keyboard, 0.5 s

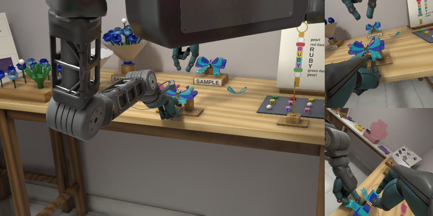R 46 387 1429, -14 99 4, -96 -14 23, 5, tips 15 32 125, 16 61 125, 7 44 74, -10 40 66. L 12 553 1346, 34 94 -1, -13 3 -99, 0, tips 30 -82 89, 28 -146 93, 5 -41 64, -10 -38 59. Base. Camera 1348, -2 34 94, 100 6 0

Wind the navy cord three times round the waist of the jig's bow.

R> x1 L> a1 f10 s1
